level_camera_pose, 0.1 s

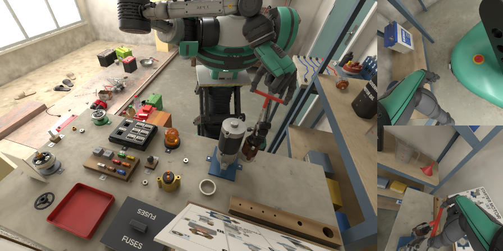R 229 273 409, 0 100 -3, 74 -2 -67, 54, tips 15 -1 125, 16 93 126, 6 44 65, -10 41 58, -21 41 52. L 513 1038 850, -2 88 48, -5 -48 88, 96, tips 15 12 123, 21 -106 124, 4 -106 125, -13 -107 122, -28 -104 102. Base. Camera 1447, 1 70 72, 100 -1 0
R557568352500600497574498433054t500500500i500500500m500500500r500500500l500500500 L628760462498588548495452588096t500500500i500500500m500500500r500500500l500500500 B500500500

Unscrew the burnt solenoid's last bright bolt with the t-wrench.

R557568352500600498574498433040t501529500i501471499m500500498r499501498l500501499
